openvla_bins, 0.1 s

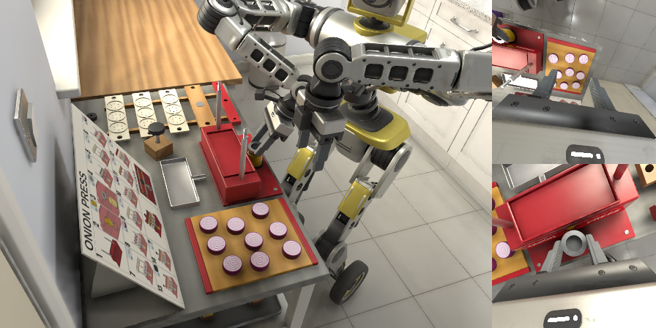R 33 -53 1139, -55 67 50, -16 -67 72, 45. L 130 -21 822, -7 74 67, 32 66 -68, 62. Base. Camera 801, 6 -74 -67

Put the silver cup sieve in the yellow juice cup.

126 131 131 128 128 128 101 128 128 128 128 128 128 144 128 128 128
